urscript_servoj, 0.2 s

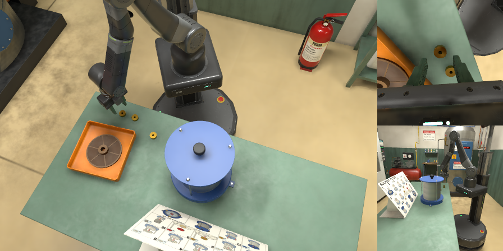R joints 57 39 113 0 29 -91, 201 -334 68, 0 1 -100, -57 82 1, 46. Torso joints 466. Base. Camera 917 -111 1170, -45 4 -89, 20 98 -6
servoj([0.9894, 0.6777, 1.9699, -0.0007, 0.5011, -1.5967])
rq_move(147)
set_torso([0.466])
set_base([0.000, 0.000, 0.0000])

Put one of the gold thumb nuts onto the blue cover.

servoj([0.9902, 0.6907, 1.9701, -0.0002, 0.4884, -1.5981])
